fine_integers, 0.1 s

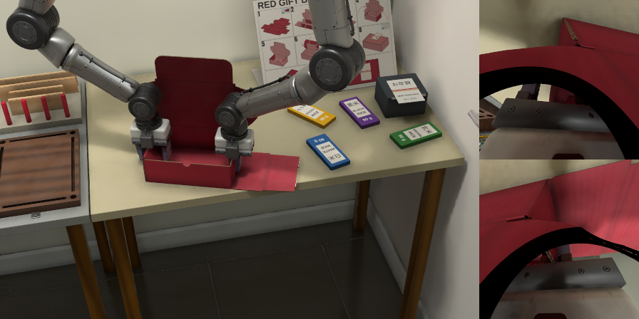R 34 -82 22, 0 0 -100, -3 -100 0, 3. L 40 138 33, 0 -3 -100, -3 -100 3, 56. Base. Camera -1354 -324 1216, 76 13 -64, 14 -99 -3
3399,-8240,2176,-31409,423,-9,272,4033,13780,3305,31116,-473,28,5607,0,0,0

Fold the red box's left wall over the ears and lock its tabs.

3451,-8306,1575,-31390,452,-14,0,4076,14056,3111,31345,-471,6,5586,-7,8,1
